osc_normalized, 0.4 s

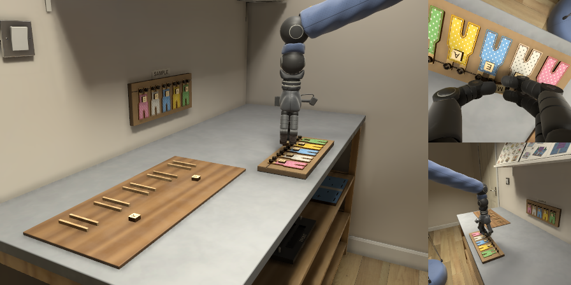R 724 -600 56, 0 1 -100, -37 93 1, 9, tips 0 -17 159, 15 12 159, -15 17 161. Base. Camera 283 590 418, 50 -82 -28, -85 -52 1

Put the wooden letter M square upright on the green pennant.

[-0.065, -0.706, -0.001, 0.000, 0.000, -0.346, 1.00, 0.000, -0.006, 0.008, 0.000, 0.000, 0.000, 0.000, -0.007, -0.006, 0.000, 0.000, 0.000]
